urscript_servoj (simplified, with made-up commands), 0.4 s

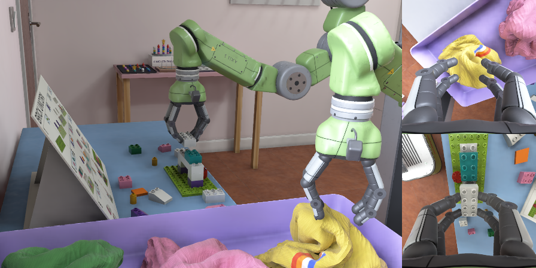R joints 15 -2 52 68 106 163 104, 498 -311 112, 0 0 -100, 97 -23 0, 25, tips 18 -20 146, 18 21 146, -18 20 146, -18 -20 146. L joints 6 -3 75 40 121 147 -110, 539 245 150, 0 0 -100, 71 -71 0, 42, tips 18 29 147, 18 -29 147, -18 -29 147, -18 29 147. Torso joints 637. Base. Camera 1063 673 460, -50 -81 -29, -85 52 3
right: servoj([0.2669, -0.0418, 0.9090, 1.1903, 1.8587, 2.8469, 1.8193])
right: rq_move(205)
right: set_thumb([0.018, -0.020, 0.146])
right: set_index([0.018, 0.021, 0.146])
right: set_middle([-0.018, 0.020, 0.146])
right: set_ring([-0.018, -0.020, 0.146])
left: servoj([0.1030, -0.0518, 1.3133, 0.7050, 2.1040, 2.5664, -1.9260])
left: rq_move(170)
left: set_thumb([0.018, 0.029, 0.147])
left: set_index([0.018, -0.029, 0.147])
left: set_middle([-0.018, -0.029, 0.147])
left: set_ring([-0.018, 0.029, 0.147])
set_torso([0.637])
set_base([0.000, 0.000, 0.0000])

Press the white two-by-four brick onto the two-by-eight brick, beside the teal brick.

right: servoj([0.2639, -0.0238, 0.8511, 1.2213, 1.8849, 2.8184, 1.8387])
right: rq_move(235)
right: set_thumb([0.018, 0.010, 0.130])
right: set_index([0.018, -0.021, 0.122])
right: set_middle([-0.018, -0.019, 0.123])
right: set_ring([-0.018, 0.019, 0.124])
left: set_thumb([0.018, 0.030, 0.147])
set_base([0.000, 0.000, 0.0004])
